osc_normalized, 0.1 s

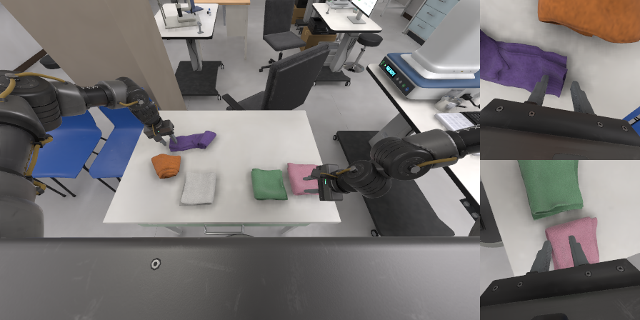R 357 -251 883, 31 31 -90, 94 0 33, 34. L 608 340 822, 7 -8 -99, -17 98 -9, 43. Base. Camera 119 0 1433, 53 0 -85, 0 -100 0

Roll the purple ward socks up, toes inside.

[0.000, 0.000, 0.000, 0.000, 0.000, 0.000, 0.39, 0.000, -0.002, -0.010, 0.000, 0.000, 0.000, 0.22, 0.000, 0.000, 0.000]
